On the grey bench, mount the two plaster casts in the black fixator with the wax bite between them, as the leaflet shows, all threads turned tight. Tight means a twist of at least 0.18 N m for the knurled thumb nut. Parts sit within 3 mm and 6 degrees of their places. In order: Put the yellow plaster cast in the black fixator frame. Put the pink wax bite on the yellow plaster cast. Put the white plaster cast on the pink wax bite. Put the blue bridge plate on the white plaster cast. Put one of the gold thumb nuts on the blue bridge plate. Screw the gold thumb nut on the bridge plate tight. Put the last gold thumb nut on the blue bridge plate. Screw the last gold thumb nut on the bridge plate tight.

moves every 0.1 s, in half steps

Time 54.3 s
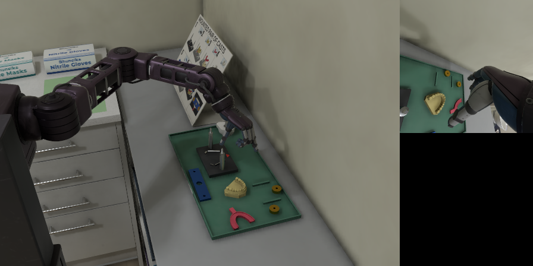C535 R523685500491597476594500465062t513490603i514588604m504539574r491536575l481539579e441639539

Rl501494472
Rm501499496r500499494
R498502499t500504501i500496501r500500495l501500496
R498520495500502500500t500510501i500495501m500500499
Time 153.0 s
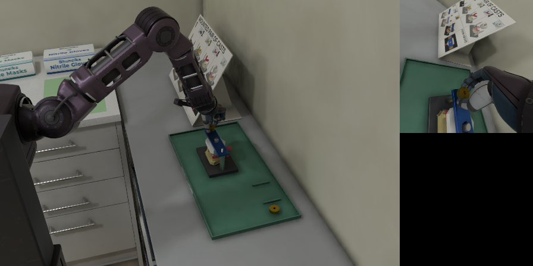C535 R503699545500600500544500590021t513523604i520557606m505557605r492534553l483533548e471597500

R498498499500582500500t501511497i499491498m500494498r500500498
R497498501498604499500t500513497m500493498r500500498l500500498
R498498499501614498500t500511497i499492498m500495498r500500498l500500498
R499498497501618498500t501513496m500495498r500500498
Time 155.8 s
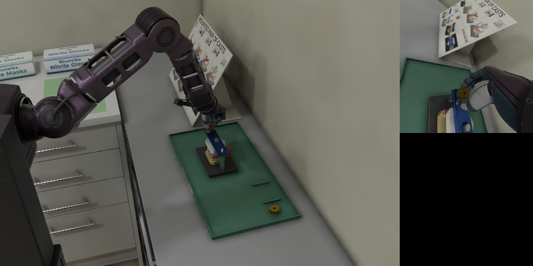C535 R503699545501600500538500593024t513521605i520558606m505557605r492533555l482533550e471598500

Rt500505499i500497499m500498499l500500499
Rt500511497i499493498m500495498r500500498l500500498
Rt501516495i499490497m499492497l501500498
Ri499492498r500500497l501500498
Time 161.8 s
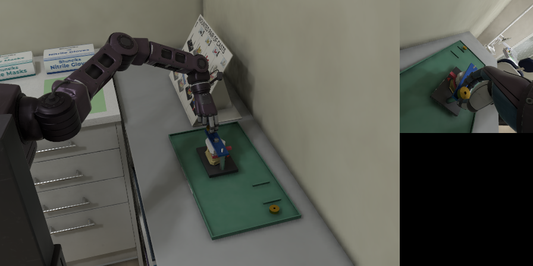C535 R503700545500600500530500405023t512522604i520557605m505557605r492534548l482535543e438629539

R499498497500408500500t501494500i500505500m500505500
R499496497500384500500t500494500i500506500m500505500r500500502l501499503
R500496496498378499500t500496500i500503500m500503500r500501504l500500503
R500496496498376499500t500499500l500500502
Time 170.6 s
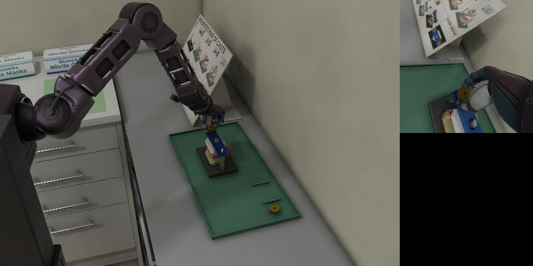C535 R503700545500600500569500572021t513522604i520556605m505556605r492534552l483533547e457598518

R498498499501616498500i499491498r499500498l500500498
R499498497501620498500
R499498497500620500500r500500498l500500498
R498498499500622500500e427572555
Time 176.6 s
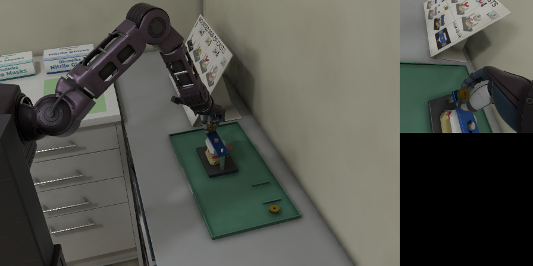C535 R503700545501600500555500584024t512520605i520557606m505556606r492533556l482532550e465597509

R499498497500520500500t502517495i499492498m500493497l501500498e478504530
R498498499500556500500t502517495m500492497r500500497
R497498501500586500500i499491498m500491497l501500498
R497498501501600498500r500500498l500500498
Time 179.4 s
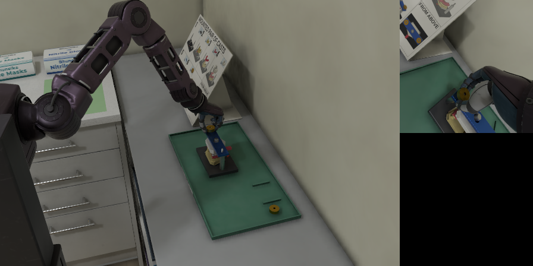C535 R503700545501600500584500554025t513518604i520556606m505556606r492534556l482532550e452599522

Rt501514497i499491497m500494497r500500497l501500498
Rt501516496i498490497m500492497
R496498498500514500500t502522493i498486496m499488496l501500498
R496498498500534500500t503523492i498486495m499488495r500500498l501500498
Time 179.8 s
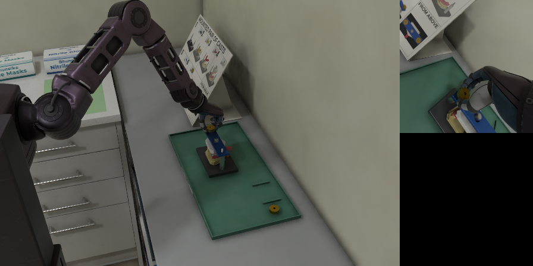C535 R503700545500600500585500552021t512522604i520555605m505555605r492533553l482532548e451599523

R496498498500550500500t503525491i498485495m499487494r500500498
R496498498500556500500i497485495r500500498l500500498
R498498499500558500500r500500498l500500498
R499498497500558500500t505524491r500500498
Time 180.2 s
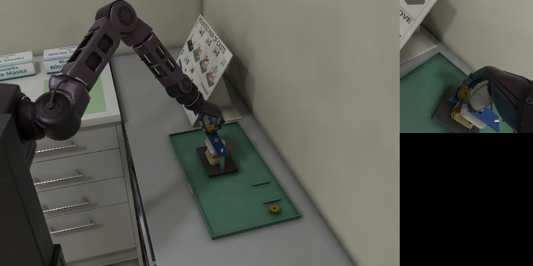C535 R503700545500600500598500519019t510522604i521553605m504555605r492533551l482533546e441603531

R497498497500546500500
Rt507525491r500501498l500501498
hold
hold
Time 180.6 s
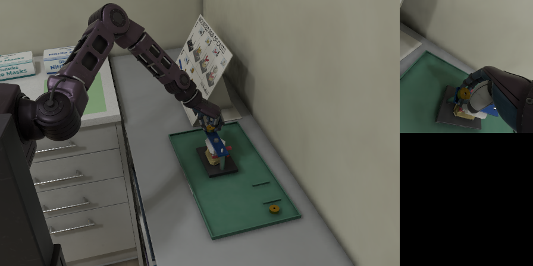C535 R503700545500600500600500499020t510522604i521553605m504555605r492534549l482533544e435606535

R497498497500516500500
R497498497500530500500m500486495r500501499l500501499
R496498498498538499500
R496498498500536500500
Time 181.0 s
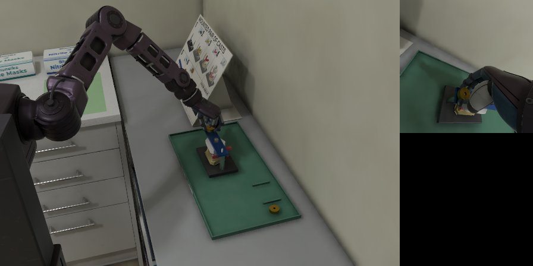C535 R503700545500600500599500484020t511522604i521554606m504555605r492535548l482534543e432609537

R496498498500526500500
Rt507525491r499501499l500501500
hold
hold
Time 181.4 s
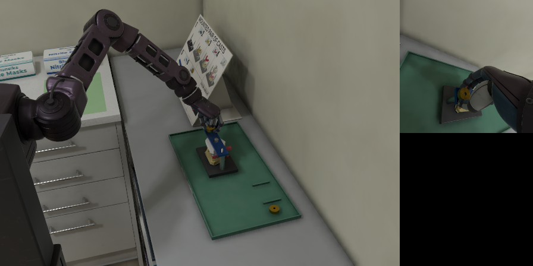C535 R503700545500600500596500472020t510522604i521554606m504555606r491536547l482535543e431612538

R497498497500520500500e487522510
R496498498500538500500t509525491m500486494
R496498498500534500500
R496498498
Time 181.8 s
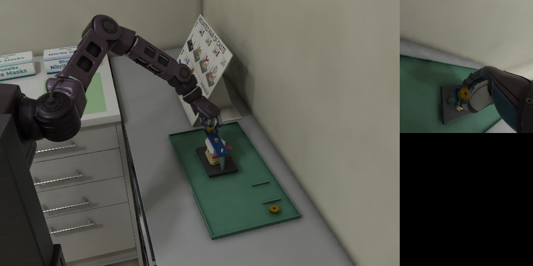C535 R503700546500600500590500456019t513523604i521553605m504556606r491536547l481535543e428617540

R495498496
Rt503523491m501485493
hold
R496498498
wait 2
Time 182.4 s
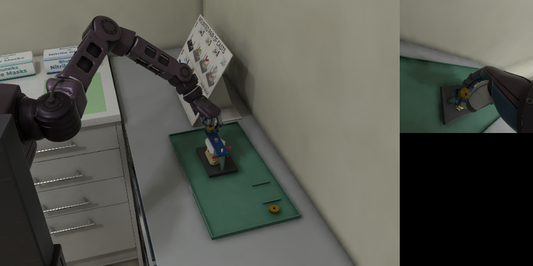C535 R503700546500600500589500455019t515523604i521553605m506556606r491536547l481535543e428617540

hold
Rt501514496i498491497m499490496
R495498496500492500500t500502500i500499500m500498500
R495498496500458500500t500498500i500502500m500502500
R495498496500420500500t500496500i500504500m500504500
R497498497500396500500t499493500i500509500m500507500r500499501l500499501
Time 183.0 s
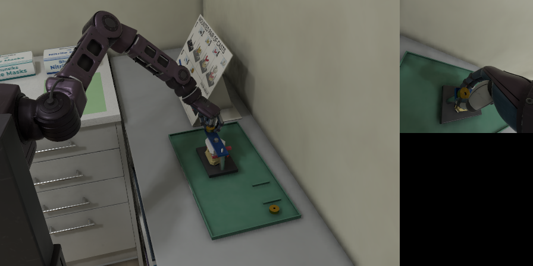C535 R503700545500600499598500478024t516521604i521556606m506558606r491536547l481535543e431611538

R499498497500390500500t498493500i499509499m500507499r501498503l500500502
R498498499500388500500t498497500i499506499m500503499r500499505l500499503
R497500501502388501500t497506500i499494500m499494500r500499508l501498506e616456407
R495500502502388501500t498506500i499495500m499495500e609476406
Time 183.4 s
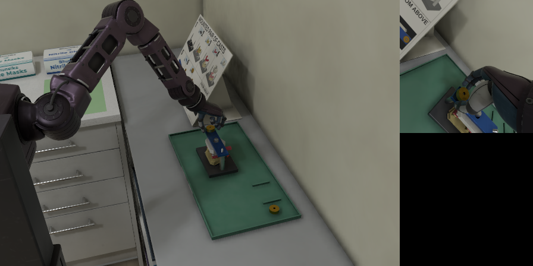C535 R503700545501600499587500550034t514516604i520563605m506562605r491534552l481534546e450599524

R494500499502396501500t499506500m500495500l501499504e593490414
R494498499502430501500t500499500i500494500m500495500r500500501
R496498500502468501500t500499500i500495500m500495500
Rm500495500
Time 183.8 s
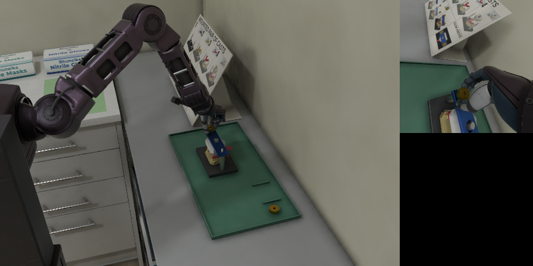C535 R503700545501600500553500585025t513519605i520556606m505556606r491534556l482533550e462598513

Rt500505499i499499499m500499499
Rt501512498i499496499m500497498r500500498l500500498
R496498498500508500500t502520494i499492497m500493496
R496498498500522500500t501518495m500492496r500500497
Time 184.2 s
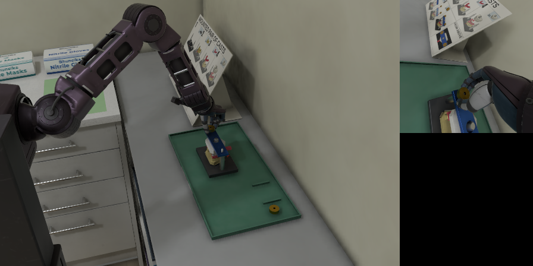C535 R503700545501600500554500584021t513522604i520556605m505556605r491534554l482533549e462598513

R496498500500534500500t501518495i499489497m500490497l501500498
R497498501500538500500t502518495r500500498
R497498501502532501500m499489496r500500498l501500498
R498498499502518501500t505520494r500500498l500500498
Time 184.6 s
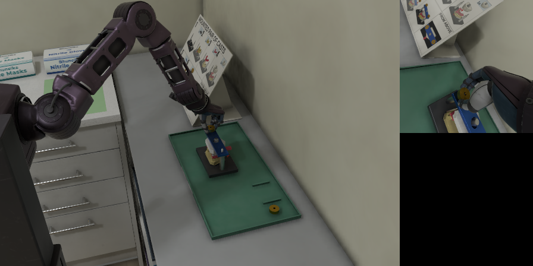C535 R503700545500600500572500569020t509522604i521554605m506556605r492534552l483533547e455599520

R496498498500506500500t507523493i497490497m499488495r500500498
Rt509525491i497489496m499487494r500500498l500500498
Rt509526490m500486494r500500498
R499498497i498488495r500501498l500501498
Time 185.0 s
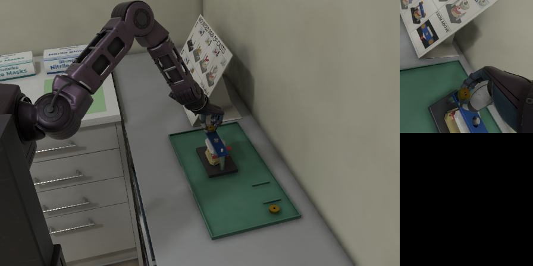C535 R503700545500600500574500568019t509523604i520554605m505555605r492533550l482533544e454599521

hold
R498498499500508500500
R498498499500524500500
R496498498500528500500t510526490r500501499l500501499
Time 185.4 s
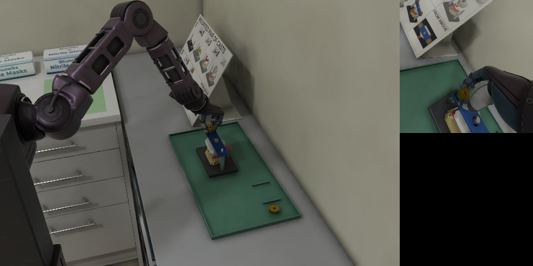C535 R503700545500600500578500563020t510523604i521554605m506555605r492534548l482534543e452599522

hold
hold
R498498499501502498500
hold
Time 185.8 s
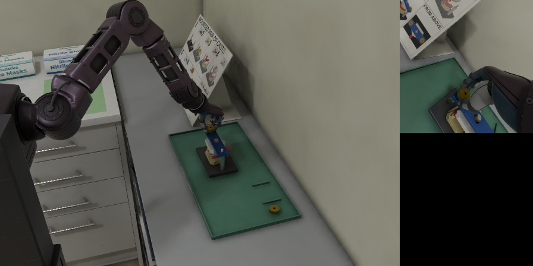C535 R503700545500600500582500557020t510523604i521554605m506556605r492535547l482535542e450600524

Rt511526490i497487496r500501499
R498498499500502500500
R498498499500510500500
R498498499500516500500t512526490
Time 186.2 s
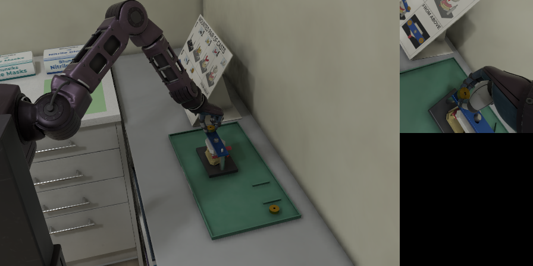C535 R503700545501600500583500556020t511523604i521554605m506556605r492536547l482535542e449600525

R498498499500514500500
hold
hold
hold
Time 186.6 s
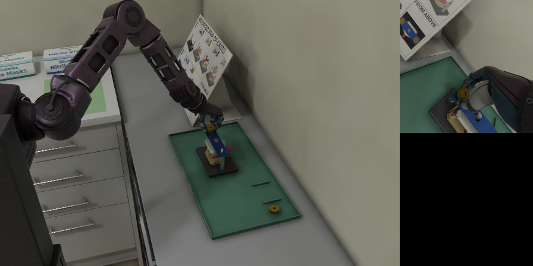C535 R503700545500600500586500551020t512522604i521554605m506556605r492536547l482535542e448600526

R498498499500502500500
Rt506514496i498493498m499493497
Rt499500500i500499500m500499500
Rt500498500i500502500m500502500
Rt501496500i500504500m500504500
Rt502493500i500509500m500508500r500500501l500500501
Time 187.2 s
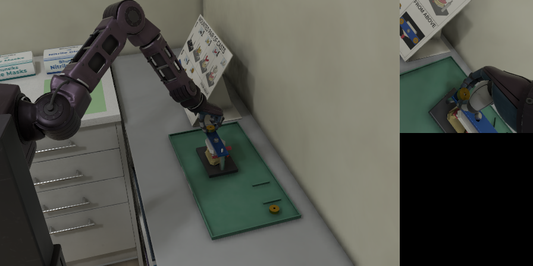C535 R503700545500600500586500550025t511519604i521556605m506558605r492536547l482535542e448600526

Rt502493500i499509500r500498505l500498504
Rt500496500i499506500m499504500r500499504l500499503
Rt500499500i499501500r500498504l501498505
Rt500501500r500499504
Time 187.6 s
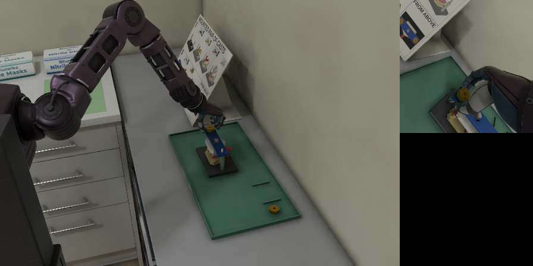C535 R503700545500600500587500550038t513514604i520564605m506564605r492535551l481534545e448600526

Rr500499504l501499503
Rr500501503
Rr500500502l500500501
Rl500500501
R498494499
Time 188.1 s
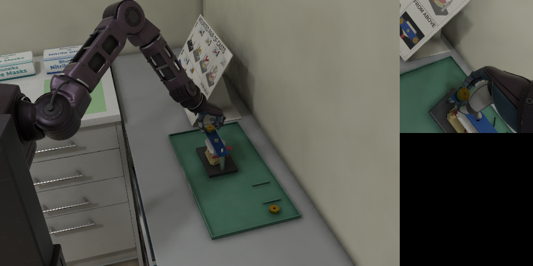C535 R503700545500600500587500550037t513515604i520563605m505564605r492534555l482533549e448600526

R501470494
R505448485500502500500t500499500i500501500m500501500
R523450453500508500500
R540474424500512500500e543474447
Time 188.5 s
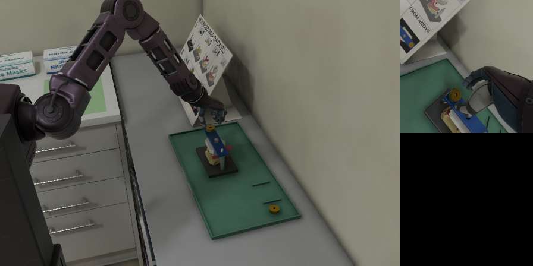C535 R505693542500600500587500548038t513514604i520564605m505565605r492533556l482533550e448594521

R555498406500514500500
R556510404500514500500
R554512404500514500500
R551514405500516500500
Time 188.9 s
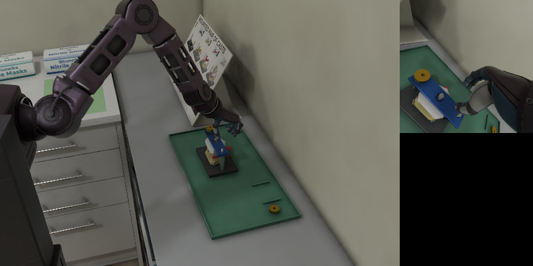C535 R515693526500600500591500541038t513514604i520564605m505565605r492533556l482533550e460593511

R553514405500516500500
R554514404498516499500e556518442
R556514404499514497500
R553514405499514497500
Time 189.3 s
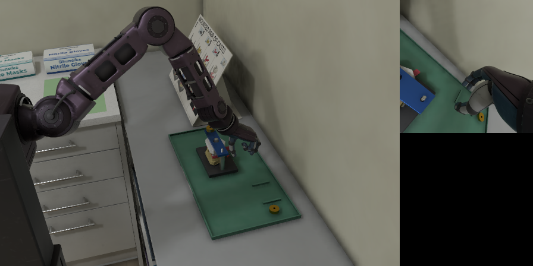C535 R527696505500600500595500530038t513514604i520564605m505565605r492533556l482533550e470596500

R553514405500514500500
R553514405500516500500e540530444
R553518405500516500500e538542460
R551520409499514497500e531550479
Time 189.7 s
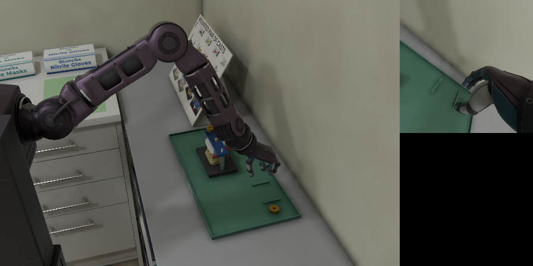C535 R537699488500600500598500521038t513514604i520564605m505565605r492533556l482533550e478602489

R545528424499512497500e529558489
R533534440498510499500e526562496
R520536465e520556504
R506532485
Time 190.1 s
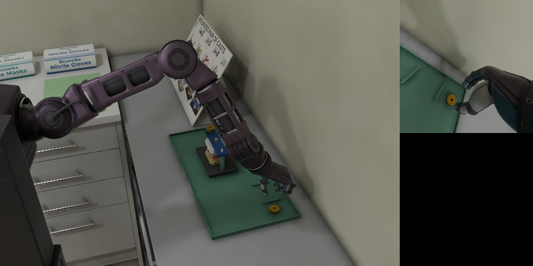C535 R546706473499600500599501514038t513514604i520564605m505565605r492533556l482533550e483613488

R498520499
R497508503501500498500
hold
hold
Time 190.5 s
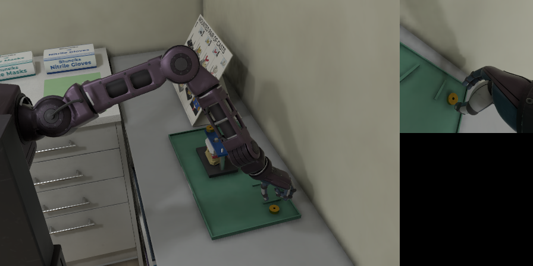C535 R546709473500600500599500514038t513514604i520564605m505565605r492533556l482533550e484615488

hold
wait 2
R497524501
R495548502
R495552502
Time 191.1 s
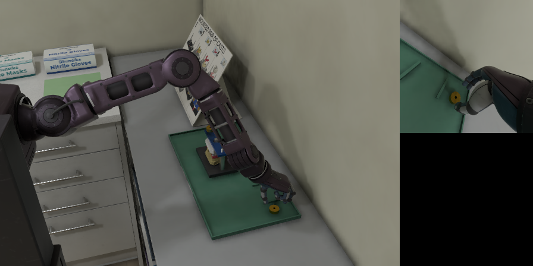C535 R546714473500600500599500514038t513514604i520564605m505565605r492533556l482533550e485619487

R497540501
R497526501
R497518501
R497508501
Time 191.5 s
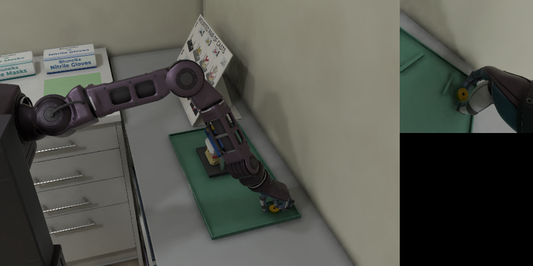C535 R546720473500600500599500514038t513514604i520564605m505565605r492533556l482533550e487623486

hold
hold
Rt500505500i500495500m500495500
hold
Rt500505500i500495500m500495500
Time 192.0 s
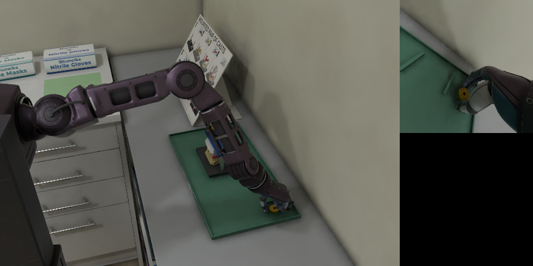C535 R546720473500600500599500514032t513517604i520561605m505562605r492533556l482533550e487624486

Rt500504500i500494500m500495500
Rt500504500i500494500m500495500
Rt500504500i500494500m500495500
Rt500499500i500499500m500495500
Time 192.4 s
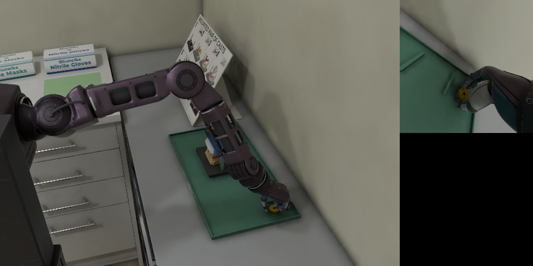C535 R546720473500600500599500514024t513520605i520556606m505556606r492533556l482533550e487624486

Rt500503499i500497499m500498499
Rt500508498i499496498m500497498r500501499l500500499
Rt501513497i499495498m500497498r500500497l500500498
Rt501510498i499496499l501500498
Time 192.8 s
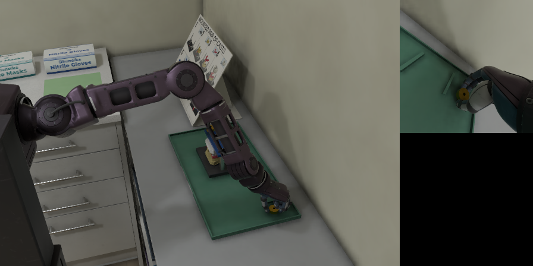C535 R546720473500600500599500514022t512520604i520555605m505555605r492534555l482533549e487624486

Rl501500498
Rr500500498l501501498
Rr500500498l500500498
hold
Rr500500498l500500498
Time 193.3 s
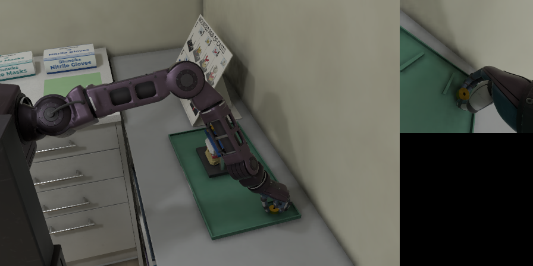C535 R546720473500600500599500514022t513521604i520555605m505556605r492533551l483533546e487624486

R496492505
R492480508500496500500
R482470521500488500500r499501498l500501499
R469466535500478500500
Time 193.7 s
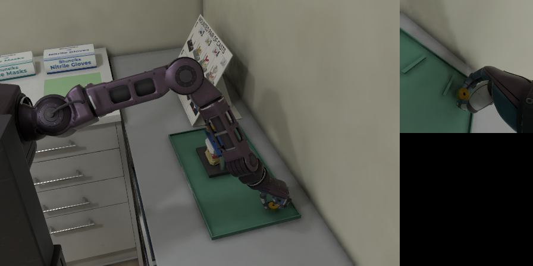C535 R545718475500600500599500517022t513521604i520555605m505556605r492534549l482533544e486621488

R459462552500470500500
R452460560500464500500
R447458564500460500500t501510498i499495499m500496499r500501499l500501499e478456525
R447458566500458500500t501511498i499494499e475454522
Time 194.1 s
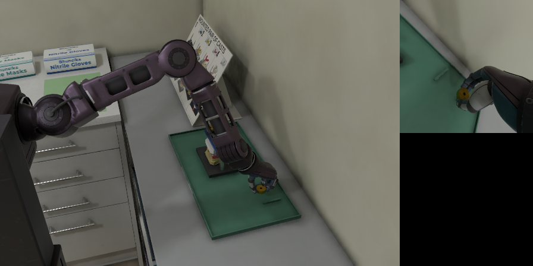C535 R536710486501600500592499539022t513521604i520555605m505556605r491535548l482534544e481613494

R447460566500458500500t501512497i499493498m500495498
R447460564500460500500m500494498r500501499
R447460564499460502500
R448460567499458502500
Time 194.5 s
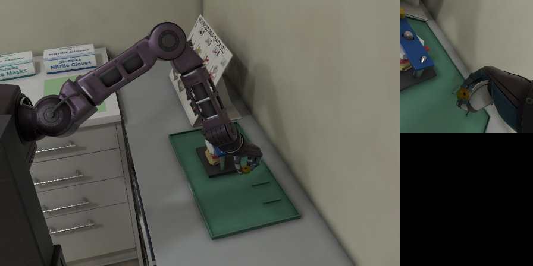C535 R526702498501600500578500563021t512521604i520554605m505555605r491536547l482535543e475604499

R448462567500458500500
R447462564502460501500e471464511
R449464561502462501500e474466508
R456468555499466502500e476472509
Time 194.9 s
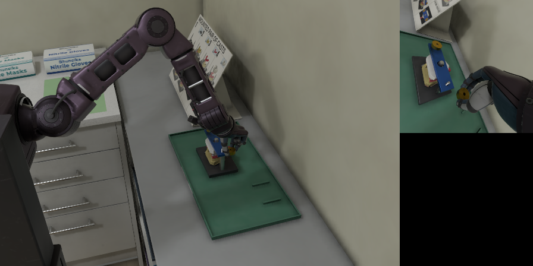C535 R516695511501600500558499582021t512521604i520554605m505555605r492536547l482535543e469597503

R467484540499474502500
R477500527500482500500
R488508512
hold
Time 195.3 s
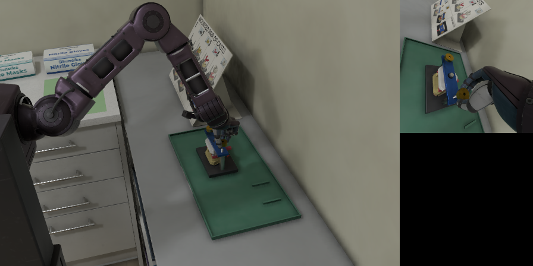C535 R512694517501600500546500589021t512521604i520554605m505555605r492536547l482535543e467595504

hold
hold
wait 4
R497500503
R494504504
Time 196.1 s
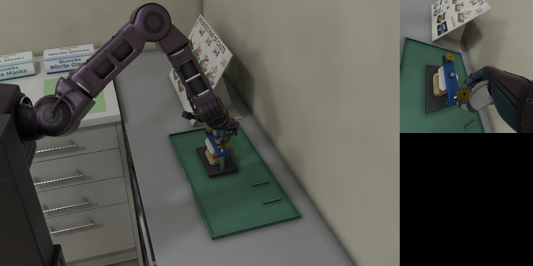C535 R512694517501600500546500589021t512521604i520554605m505555605r492536547l482535543e467595504

R495508502
R497512501
R498512499t502512497
R498508499
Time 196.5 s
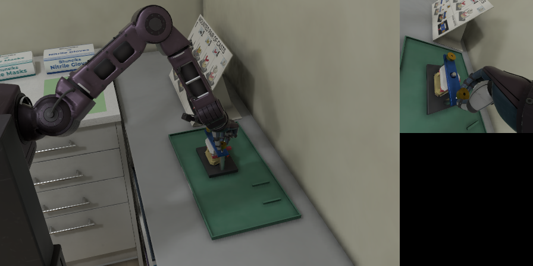C535 R511696518501600500546500589021t513521604i520554605m505555605r492536547l482535543e468597505

R498504499
R497504501
R497506501
R498506499
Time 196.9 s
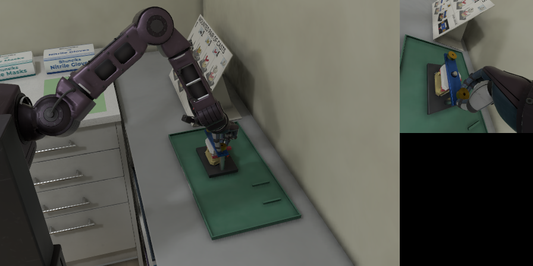C535 R511698518501600500546500589021t513521604i520554605m505555605r492536547l482535543e468598505

R498506499
R498506499
hold
R496502500
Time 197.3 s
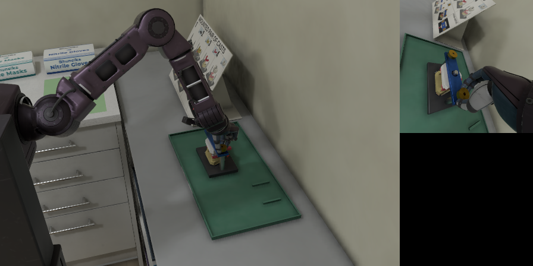C535 R511699518501600500546500589021t513521604i520554605m505555605r492536547l482535543e469598505

hold
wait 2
R497500501500544500500t502515496i499492498m500493498
R497500501502590501500t502516496
R497500501500618500500
